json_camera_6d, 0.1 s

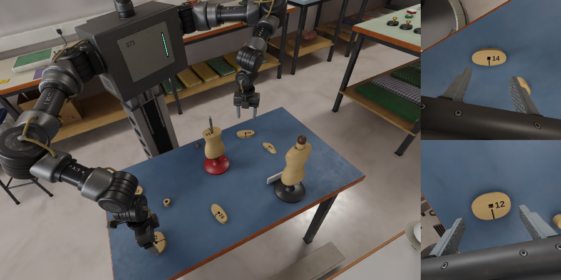R -197 332 761, 11 70 71, -33 -64 69, 91. L 172 -114 1059, 11 70 71, 96 12 -26, 62. Base. Camera 809, -11 -70 -71
{"right": {"position": [-0.197, 0.332, 0.761], "rotation": [-0.936, 0.313, -0.162, -0.334, -0.642, 0.690], "gripper": 0.091}, "left": {"position": [0.172, -0.114, 1.059], "rotation": [0.267, -0.705, 0.657, 0.958, 0.117, -0.263], "gripper": 0.062}, "base": [0.000, 0.000, 0.000]}

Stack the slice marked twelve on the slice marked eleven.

{"right": {"position": [-0.196, 0.338, 0.768], "rotation": [-0.935, 0.314, -0.163, -0.336, -0.642, 0.690], "gripper": 0.091}, "left": {"position": [0.172, -0.114, 1.059], "rotation": [0.267, -0.705, 0.657, 0.958, 0.117, -0.263], "gripper": 0.062}, "base": [0.000, 0.000, 0.000]}
